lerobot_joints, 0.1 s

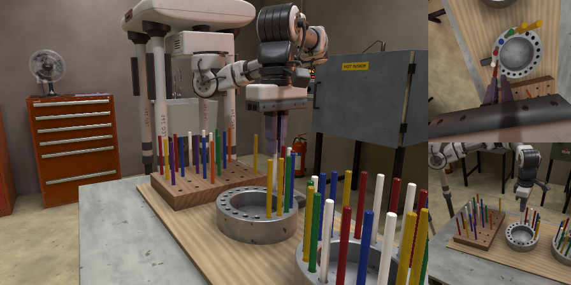R joints -34 105 87 93 76 92 -59, 761 -124 148, 0 0 -100, -1 -100 0, 7. Torso joints 627. Base. Camera 1190 -480 289, -86 45 -23, 46 89 -2
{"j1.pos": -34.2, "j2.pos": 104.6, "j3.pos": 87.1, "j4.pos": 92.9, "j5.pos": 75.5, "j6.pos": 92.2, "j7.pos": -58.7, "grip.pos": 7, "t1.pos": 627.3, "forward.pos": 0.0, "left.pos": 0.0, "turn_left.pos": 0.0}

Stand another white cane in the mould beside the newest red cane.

{"j1.pos": -34.3, "j2.pos": 104.1, "j3.pos": 87.7, "j4.pos": 93.2, "j5.pos": 76.0, "j6.pos": 91.6, "j7.pos": -58.9, "grip.pos": 0, "t1.pos": 627.3, "forward.pos": -0.1, "left.pos": 0.0, "turn_left.pos": 0.0}
